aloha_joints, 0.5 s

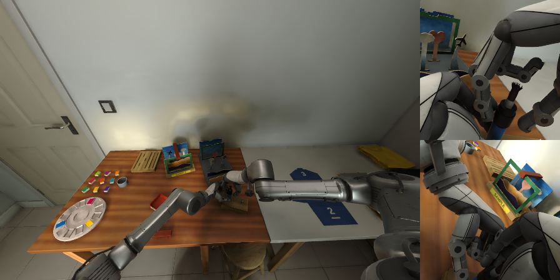R joints 37 66 -67 129 36 -49 40, 519 -197 118, -2 0 -100, 75 66 -2, 27, tips 15 29 134, 25 72 135, 7 72 135, -11 43 72. L joints 28 13 -45 83 -134 35 -136, 522 -192 72, -20 -76 -62, -97 26 0, 3, tips 16 -38 133, 17 -65 135, 7 -48 67, -11 -47 60. Torso joints 791. Base. Camera 141 -20 725, 79 -16 -59, -19 -98 0
[0.492, 0.219, -0.783, 1.457, -2.335, 0.609, -2.368, 0.03, 0.016, -0.038, 0.133, 0.017, -0.065, 0.135, 0.007, -0.048, 0.067, -0.011, -0.047, 0.060, 0.653, 1.149, -1.163, 2.247, 0.628, -0.849, 0.699, 0.26, 0.015, 0.029, 0.134, 0.025, 0.072, 0.135, 0.007, 0.072, 0.135, -0.011, 0.043, 0.072, 0.791, 0.000, 0.000, 0.000]

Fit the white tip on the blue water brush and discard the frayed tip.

[0.492, 0.219, -0.783, 1.456, -2.336, 0.608, -2.368, 0.00, 0.017, -0.076, 0.113, 0.026, -0.023, 0.110, 0.007, -0.048, 0.067, -0.011, -0.047, 0.060, 0.506, 0.963, -1.055, 2.297, 0.270, -1.339, 1.248, 0.15, 0.016, 0.036, 0.135, 0.025, 0.066, 0.135, 0.007, 0.065, 0.136, -0.011, 0.043, 0.071, 0.791, 0.000, 0.000, 0.000]
